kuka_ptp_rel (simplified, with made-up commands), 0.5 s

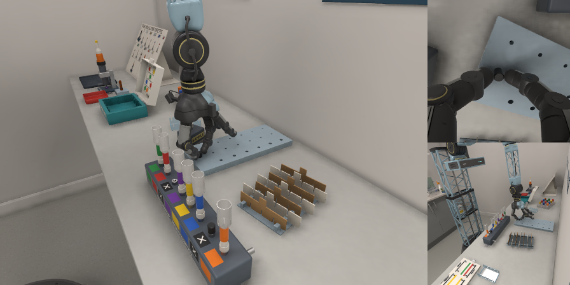R joints -1 76 0 100 17 2 -40, 642 13 43, 4 1 -100, 91 40 4, 13, tips 0 -19 176, 30 125 157, 0 17 179, -30 119 162. Torso joints 858. Base. Camera 405 -584 434, 37 78 -50, 90 -44 -2

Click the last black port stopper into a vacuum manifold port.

PTP_REL {A1 0.05, A2 -2.18, A3 -0.12, A4 1.76, A5 -0.20, A6 0.43, A7 0.12}
GRIP(0.0)
SET_thumb({thumb_x 0.0, thumb_y 16.0, thumb_z -7.3})
SET_index({index_x 0.0, index_y -10.3, index_z 8.1})
SET_middle({middle_x 0.0, middle_y -24.6, middle_z -12.5})
SET_ring({ring_x 0.0, ring_y -11.4, ring_z 10.2})
